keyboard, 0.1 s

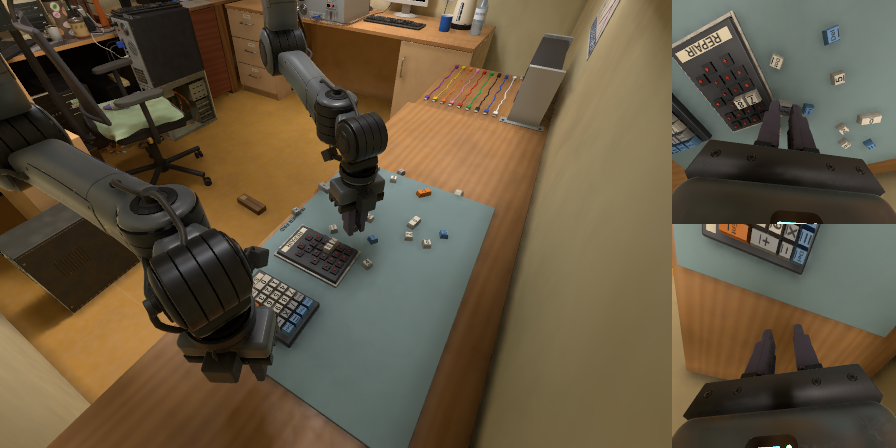R -112 437 160, 0 100 0, 100 0 -3, 28. L 47 470 462, 0 100 0, 89 0 45, 16. Base. Camera 537, 1 71 70, 100 -2 0

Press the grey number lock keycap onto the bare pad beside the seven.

L> a6 s8 q8 x6
